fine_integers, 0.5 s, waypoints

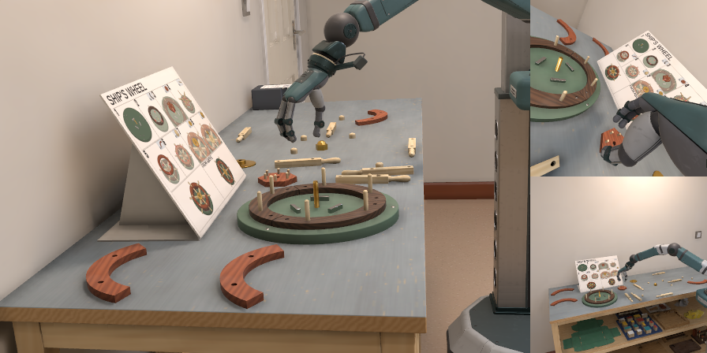R 516 -592 113, 0 0 -100, 60 -80 0, 45, tips 15 17 124, 24 77 125, 7 76 125. Base. Camera 2009 -349 417, -94 -21 -25, -20 98 -7
51583,-59154,11318,-29823,-9855,28,4487,1533,1702,12385,2364,7735,12528,654,7643,12504,0,0,0

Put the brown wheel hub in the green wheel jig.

49670,-66144,5828,-30156,-8739,65,9132,1531,-621,12385,2364,9942,12528,655,10075,12505,0,0,3
